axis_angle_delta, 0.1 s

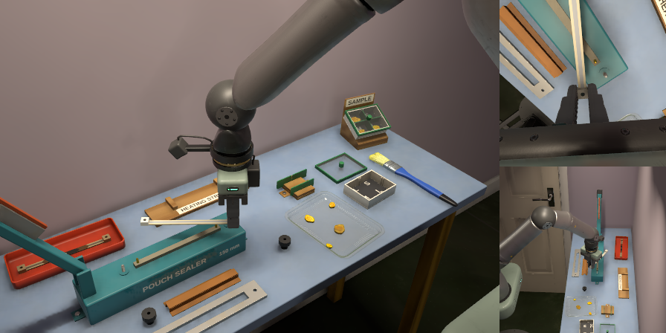R 511 247 99, -1 0 -100, 84 -54 -1, 13. Camera -42 614 685, 66 -48 -58, -58 -81 1

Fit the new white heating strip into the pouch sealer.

position: 1.3 0.6 0.0; rotation: 0.03 -0.02 1.00 12.5; gripper: 0.8
